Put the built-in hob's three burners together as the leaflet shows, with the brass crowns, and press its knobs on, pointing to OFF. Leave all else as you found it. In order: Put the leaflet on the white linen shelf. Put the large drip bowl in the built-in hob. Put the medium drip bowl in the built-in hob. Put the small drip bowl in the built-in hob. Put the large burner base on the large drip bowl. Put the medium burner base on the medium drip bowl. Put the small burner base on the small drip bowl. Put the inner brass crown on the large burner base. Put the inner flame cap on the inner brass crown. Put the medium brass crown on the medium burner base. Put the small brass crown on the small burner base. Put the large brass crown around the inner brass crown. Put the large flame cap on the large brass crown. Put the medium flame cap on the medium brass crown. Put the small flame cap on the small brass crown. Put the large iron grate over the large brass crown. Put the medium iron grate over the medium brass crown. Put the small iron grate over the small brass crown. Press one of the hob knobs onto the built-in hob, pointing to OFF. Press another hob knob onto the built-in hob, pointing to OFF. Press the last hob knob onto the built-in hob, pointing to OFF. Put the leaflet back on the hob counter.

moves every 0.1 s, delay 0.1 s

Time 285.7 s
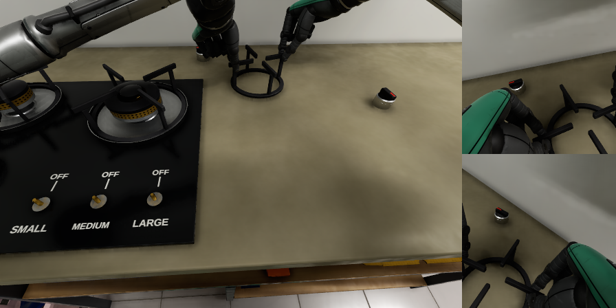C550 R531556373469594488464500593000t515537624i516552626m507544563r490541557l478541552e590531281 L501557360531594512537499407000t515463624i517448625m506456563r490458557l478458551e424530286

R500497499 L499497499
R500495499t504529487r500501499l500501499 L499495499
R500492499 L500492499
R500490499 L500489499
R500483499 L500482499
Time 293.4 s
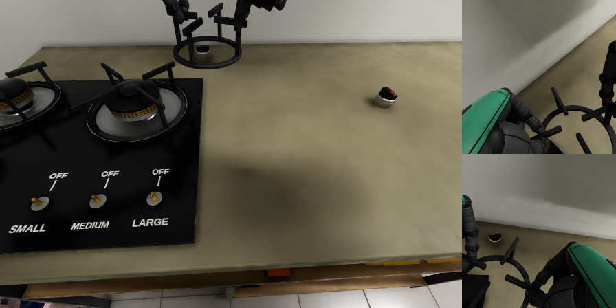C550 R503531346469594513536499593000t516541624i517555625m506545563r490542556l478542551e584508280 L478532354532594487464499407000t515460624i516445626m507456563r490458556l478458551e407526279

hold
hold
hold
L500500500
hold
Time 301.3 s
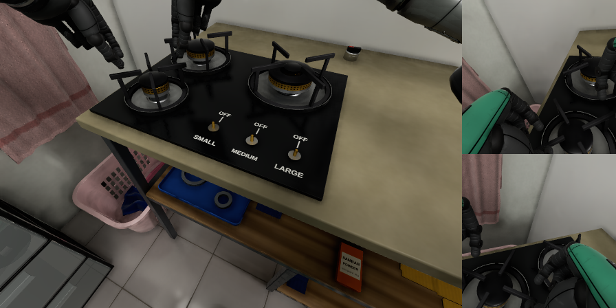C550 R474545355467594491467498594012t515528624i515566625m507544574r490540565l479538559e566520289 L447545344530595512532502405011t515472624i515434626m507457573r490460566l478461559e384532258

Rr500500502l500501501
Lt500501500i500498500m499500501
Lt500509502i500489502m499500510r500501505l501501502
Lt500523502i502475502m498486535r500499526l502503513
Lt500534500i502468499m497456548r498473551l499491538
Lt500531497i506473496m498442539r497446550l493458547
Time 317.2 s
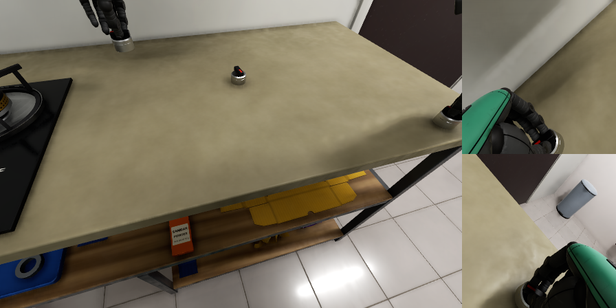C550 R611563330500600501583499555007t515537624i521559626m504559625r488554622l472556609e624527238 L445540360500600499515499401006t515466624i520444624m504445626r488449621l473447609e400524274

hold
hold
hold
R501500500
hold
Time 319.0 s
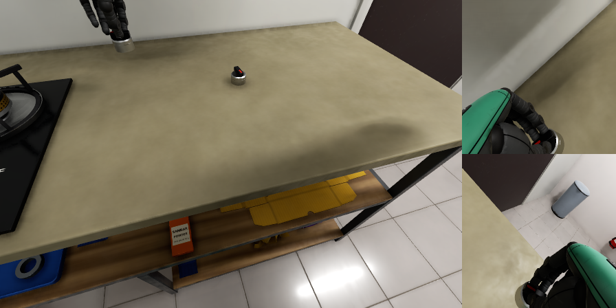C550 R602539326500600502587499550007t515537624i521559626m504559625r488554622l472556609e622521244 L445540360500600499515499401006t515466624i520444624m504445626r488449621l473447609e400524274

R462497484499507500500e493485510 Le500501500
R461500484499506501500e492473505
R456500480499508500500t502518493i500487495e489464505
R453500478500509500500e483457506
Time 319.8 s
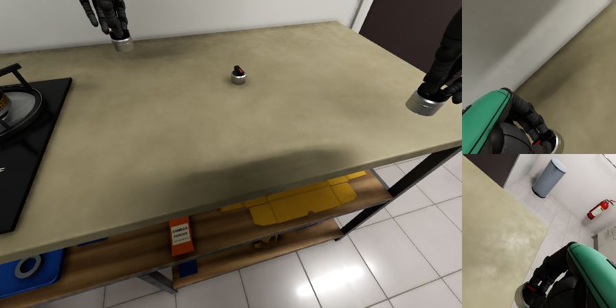C550 R564538310501600502596499528007t515537624i522558625m504559625r488554622l472556609e608495252 L445540360500600499515499401006t515466624i520444624m504445626r488449621l473447609e400524274

R451501478499509501500e467473517 Lm501511494
R450500479500509501500e464476517
R450500478499509501500e462480517
R451500479499509501500e461482516
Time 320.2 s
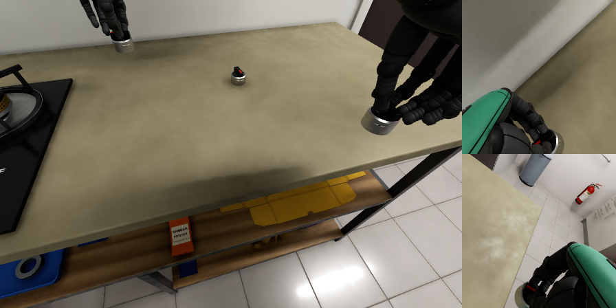C550 R543538300501600502599499514007t515537624i522558625m504559625r488554622l472556609e593484259 L445540360499600498515499401006t515466624i520444624m504445625r488449621l473447609e400524274

R453500479499508501500e460484514
R457500481499507501500
R466501485499506501500
R476501490500504501500
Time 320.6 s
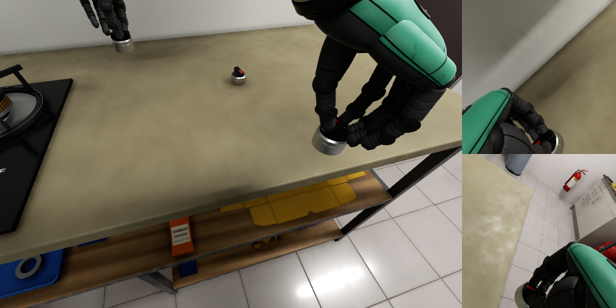C550 R526539293501600501600499503007t515537624i522558625m504559625r488554622l472556609e578478264 L445540360500600499515499401006t515466624i520444624m504445625r488449621l473447609e400524274

R488500495
hold
hold
hold
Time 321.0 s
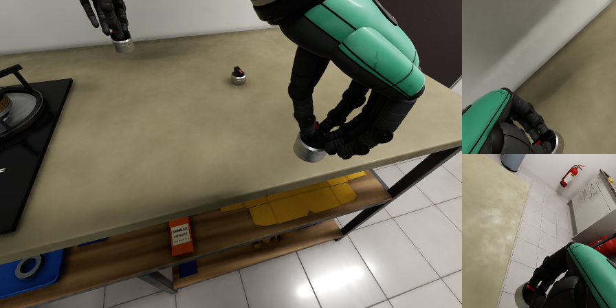C550 R523539292501600501600499501007t515537624i522558625m504559625r488554622l472556609e575478264 L445540360500600499515499401006t515466624i520444624m504445625r488449621l473447609e400524274

B500501501
B500507503
B501517506
B502529510
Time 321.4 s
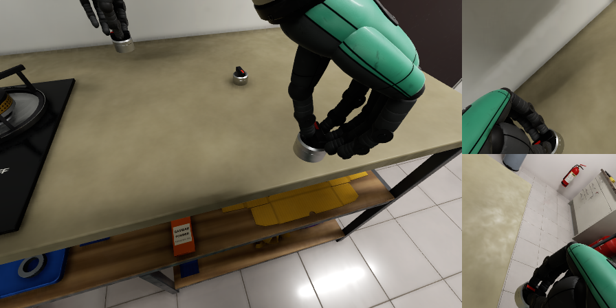C550 R523539292500600501600500501007t515537624i522558625m504559625r488554622l472556609e574478264 L445540360499600499515499401006t515466624i520444624m504445625r488449621l473447609e399524274

B502538514
B502546518
B502553521
B502559522
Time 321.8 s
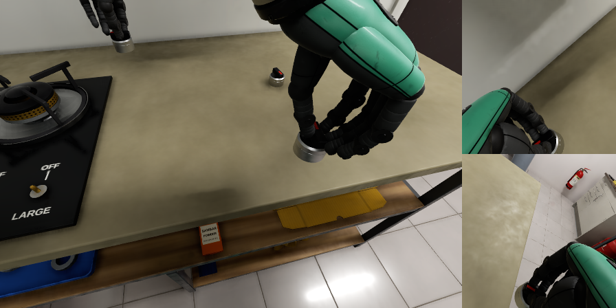C550 R523539292500600501600500501007t515537624i522558625m504559625r488554622l472556609e575478264 L445540360499600499515499401006t515466624i520444624m504445625r488449621l473447609e400524274

B502563524
B502566525
B502567526
B502566525
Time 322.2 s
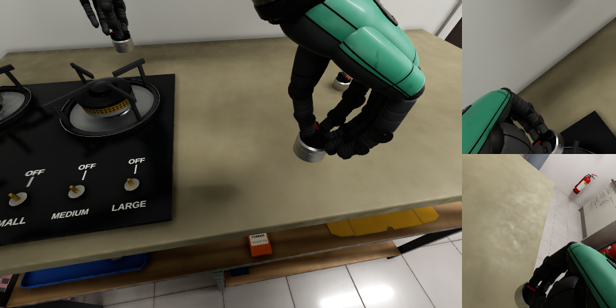C550 R523539292500600501600500501007t515537624i522558625m504559625r488554622l472556609e575478264 L445540360500600498515499401006t515466624i520444624m504445625r488449621l473447609e400524274

B502563524
B502560523
Ri498486495m501493497 B502554521
B502547518
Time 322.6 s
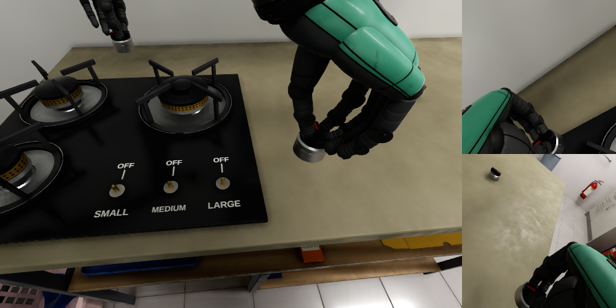C550 R523539292501600501600499501007t515537624i521558625m504559625r488554622l472556609e575478264 L445540360500600499515499401006t515466624i520444624m504445625r488449621l473447609e401524274

B502539515
B501530512
B501520508
B501510504
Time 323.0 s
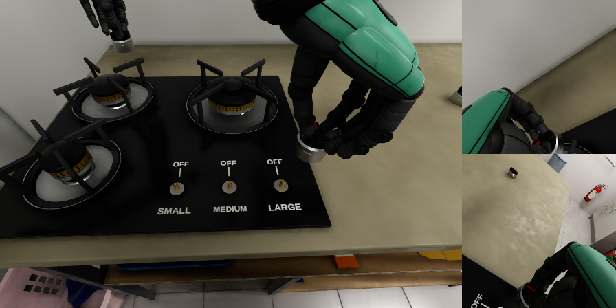C550 R523539292501600501600499501007t515537624i520558626m505559625r488554622l472556609e576478264 L445540360500600499515499401006t515466624i520444624m504445625r488449621l473447609e401524274

hold
hold
hold
hold
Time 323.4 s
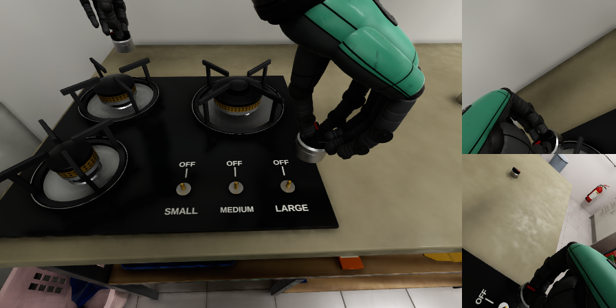C550 R523539292500600501600500501007t515537624i520558626m505559625r488554622l472556609e575478264 L445540360499600499515499401006t515466624i520444624m504445625r488449621l473447609e400524274

hold
hold
hold
R499510499501500499500
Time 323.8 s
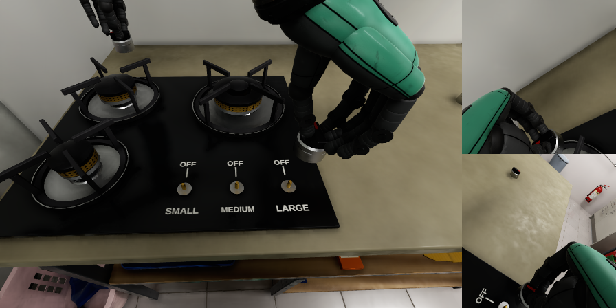C550 R523539292500600501600500501007t515537624i520558626m505559625r488554622l472556609e575478264 L445540360500600499515499401006t515466624i520444624m504445625r488449621l473447609e400524274

R496522499502500498500
R495532500503499497500
R495535500503499497500e486504509
R497530499e486499504
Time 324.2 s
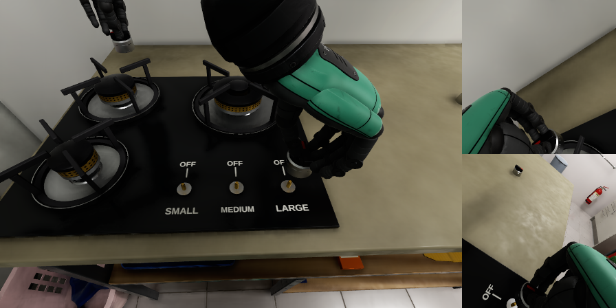C550 R521551292504600505600496502007t515537624i520558626m505559625r488554622l472556609e570480268 L445540360500600499515499401006t515466624i520444624m504445625r488449621l473447609e400524274

R499522499t502517494e489496499
R500516499e491495497
R500515499e492496498
R500513500e491496498 Lt500482494i500509497
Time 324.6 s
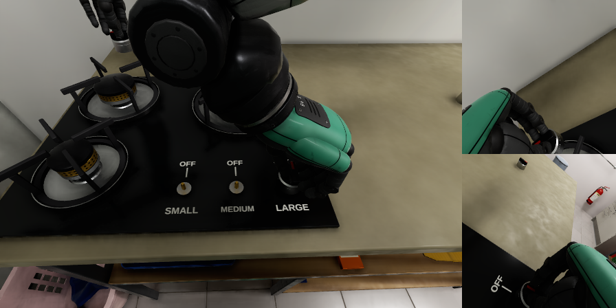C550 R521559292505600505600495502007t515536624i520558626m505558625r488554622l472556609e566478268 L445540360500600499515499401006t515466624i520444624m504445625r488449621l473447609e400524274

R500513500e492496498
R501513499t503520492i500489495m500495498
R501513500499500500500
hold
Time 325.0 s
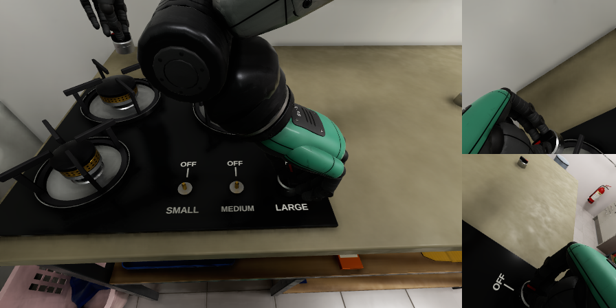C550 R521560292504600507600496502007t515538623i520559625m505560624r488554622l472556609e564476267 L445540361500600499515499401006t515467624i521444625m505445625r488449621l473447609e400524275

hold
R501504500
R501498500
R501496500
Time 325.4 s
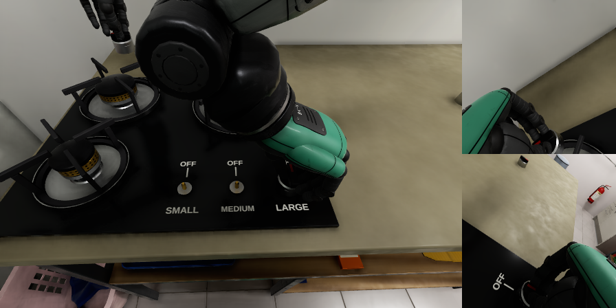C550 R521560292504600505600496502007t515538623i520559625m505560625r488554622l472556609e565476266 L445540360500600498515499401006t515467624i521444625m505445625r488449621l473447609e400524274

hold
hold
hold
R500499500t502515495i500491497m500495498
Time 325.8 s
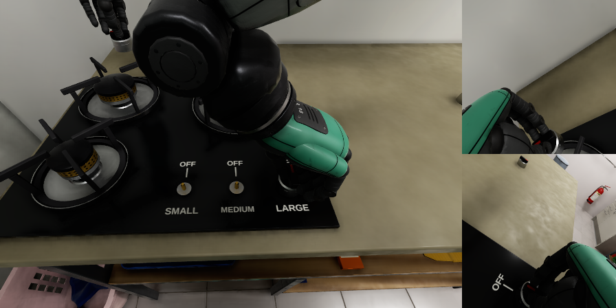C550 R521560292504600505600495502007t515537624i521559625m505560625r488554622l472556609e565476266 L445540360500600499515499401006t515467624i521444625m505445625r488449621l473447609e400524274

Rt501505498i500497499m500498499
R500499500t500499500i500501500m500501500r500501500l500501500
Rt500499500i500501500m500501500r500502500l500502500
Rt500499500i500502500m500502500r500503500l500503500
R500498500t500498500i500502500m500503500r500503500l500503500
R501488500t500493500i500506500m500506500r500507500l500507500
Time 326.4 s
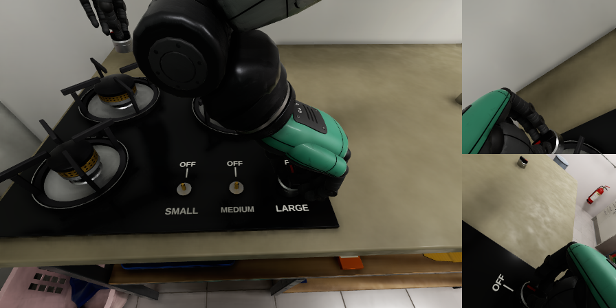C550 R521559292504600505600495502013t514534624i521562625m505563625r488557622l472559609e565476266 L445540360500600499515499401006t515467624i521444625m505445625r488449621l473447609e400524274

R503476501t500496500i500502500m500502500
R511466505t500493500i500505500m500505500r500511500l500509500
R522463510m500503500l500508500
R535473516500499501500e532499484
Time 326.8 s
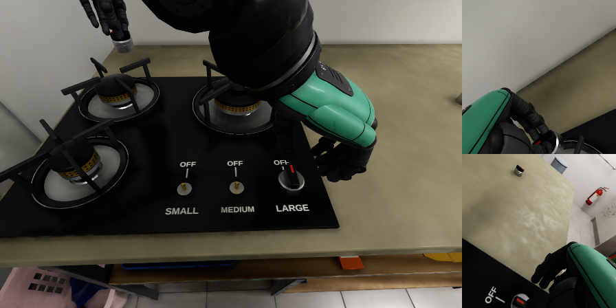C550 R526546294504600506600496502025t514527624i521567625m504568625r488567622l472568610e572474261 L445540360500600499515499401006t515467624i521444625m505445625r488449621l473447609e400524274

R544486521499499501500e536505487
R548495524499499500500e540516494 Lt501482494
R549499525500499500500t501499501e541523498
R549501525500499500500e538524497
